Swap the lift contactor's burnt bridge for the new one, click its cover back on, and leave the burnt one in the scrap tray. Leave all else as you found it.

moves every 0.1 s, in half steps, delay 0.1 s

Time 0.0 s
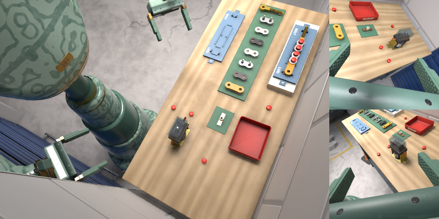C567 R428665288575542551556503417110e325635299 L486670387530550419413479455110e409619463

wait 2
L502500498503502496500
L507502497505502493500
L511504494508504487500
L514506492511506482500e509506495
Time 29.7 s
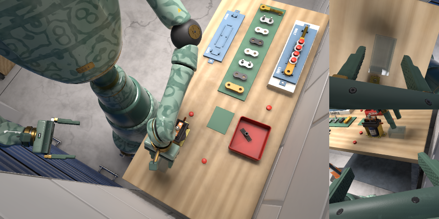C567 R397690300590543500498503400110e295647347 L467717285485595473412500548062e498643365

L504542503
L502548502
L500544500
L500538500
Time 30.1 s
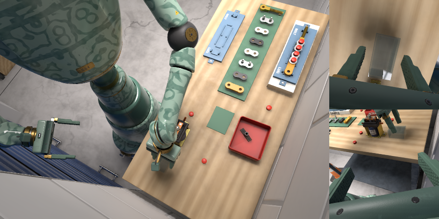C567 R397690300590543500498503400110e295647347 L468724285485595473412500548062e494645365

L500528502
L500514502
hold
hold
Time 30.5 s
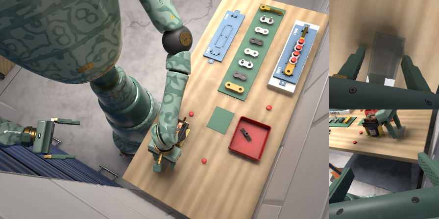C567 R397690300590543500498503400110e295647347 L468730285485595473413500548062e491646364

L500500500500498500460
L500500500500500500460
L500500500500500500460
L502498500500500500490
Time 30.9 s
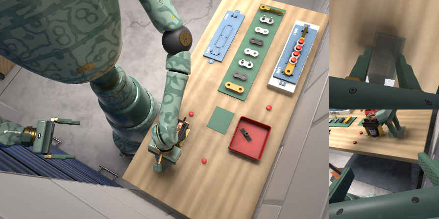C567 R397690300590543500498503400110e295647347 L468730285485595473412500548041e490646364

L502498500500500500490
L500500500500500500490
hold
hold
hold
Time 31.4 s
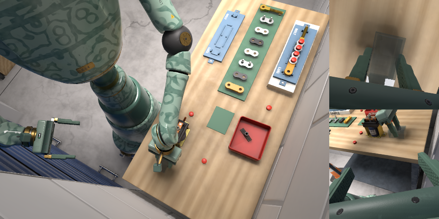C567 R397690300590543500498503400110e295647347 L468730285485595473412500548041e491646364

hold
L500466500
L500432500
L502406502e548476514
L503394507
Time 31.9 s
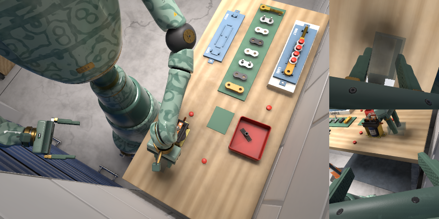C567 R397690300590543500498503400110e295647347 L468723285485595473412500548041e495644365

L510390522
L521402542
L535434569
L546462587
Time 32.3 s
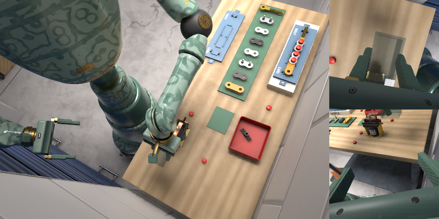C567 R397690300590543500498503400110e295647347 L470702290486595473412500548041e507638370

L550484596
L547498589
L534522563
L520542538
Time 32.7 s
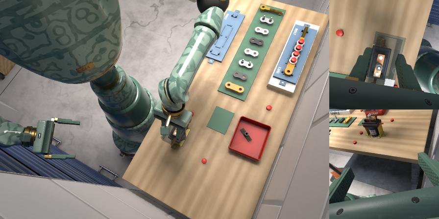C567 R397690300590543500498503400110e295647347 L480697308485595473412500548041e519633388

L509550518
L503544507
L500524502
L500508500
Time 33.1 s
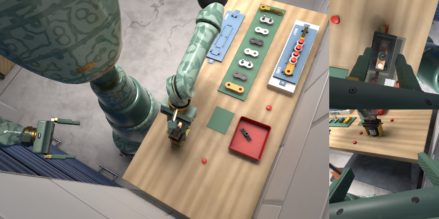C567 R397690300590543500498503400110e295647347 L483707313485595474412499548041e518635392

hold
hold
L500502500
L500508498
L500514500
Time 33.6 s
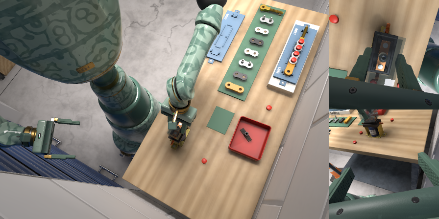C567 R397690300590543500498503400110e295647347 L483708313485595474412500548041e518636392

L500518500
L500518500
L500520500
L500522502
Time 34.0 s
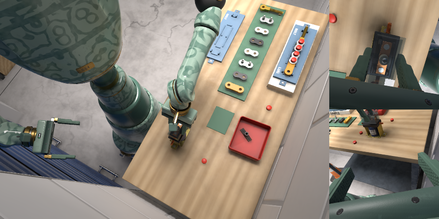C567 R397690300590543500498503400110e295647347 L483711313485595473412499548041e517637392

L500530502
L500532502
L500530502
hold
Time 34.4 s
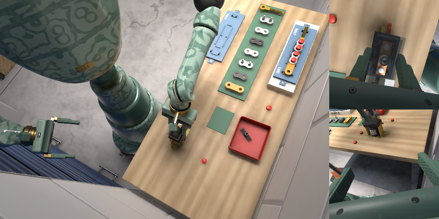C567 R396690300591543500498503400110e295647347 L483712313485595473412500548041e516637392

hold
L500520502
L500510502
L500502502
L500496502
L500494502
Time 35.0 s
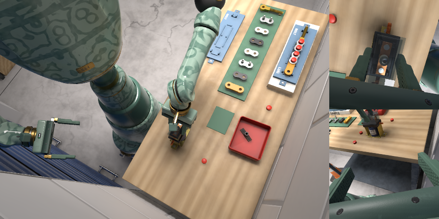C567 R397690300590543500498503400110e295647347 L483711313485595473412500548041e517637392

hold
hold
L500494502500500500519
hold
hold
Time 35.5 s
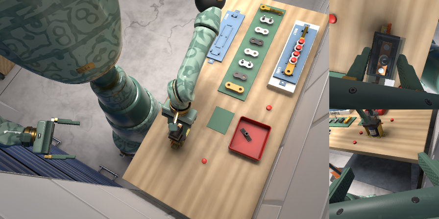C567 R397690300590543500498503400110e295647347 L483711313485595473412500548059e517637392

hold
hold
hold
L500470500
L497438504
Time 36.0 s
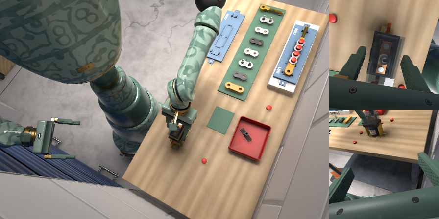C567 R397690300590543500498503400110e295647347 L483711313485595473412500548060e517637392

L493420517
L490418533
L484432556
L478450569
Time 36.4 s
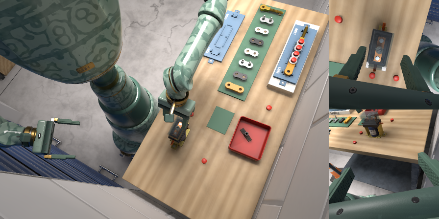C567 R397690300590543500498503400110e295647347 L482696316485595473412500548060e522630395

L479466563
L484476546
L492490525
hold
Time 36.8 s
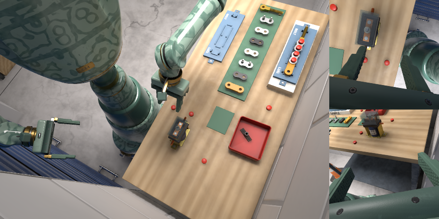C567 R397690300590543500498503400110e295647347 L478687329485595473412500548060e526625404

hold
hold
hold
hold
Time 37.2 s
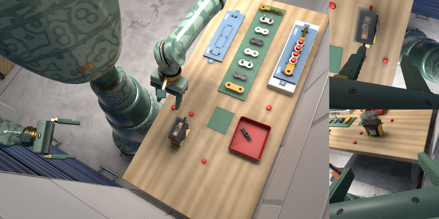C567 R397690300590543500498503400110e295647347 L478687330485595473412500548060e526625404

hold
L500498500
hold
hold
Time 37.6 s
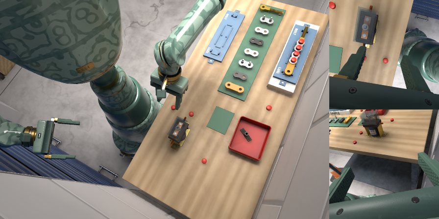C567 R397690300590543500498503400110e295647347 L478687330485595473412499548060e526625404

hold
hold
hold
hold
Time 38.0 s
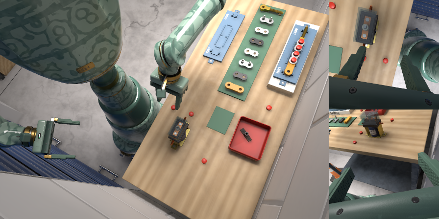C567 R397690300590543500498503400110e295647347 L478687330485595473412500548060e526625404

done
